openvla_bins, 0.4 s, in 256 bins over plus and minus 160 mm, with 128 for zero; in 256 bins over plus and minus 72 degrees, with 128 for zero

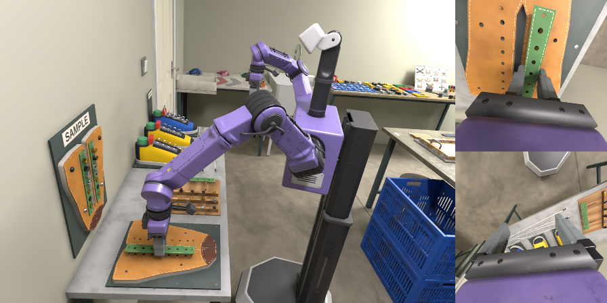R 123 -250 1376, -8 89 45, -25 42 -87, 94. L -198 282 867, -8 89 45, 3 46 -89, 29. Base. Camera 707, 8 -89 -45

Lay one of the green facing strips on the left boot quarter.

128 128 128 128 128 128 255 128 131 129 128 128 128 1 128 128 128
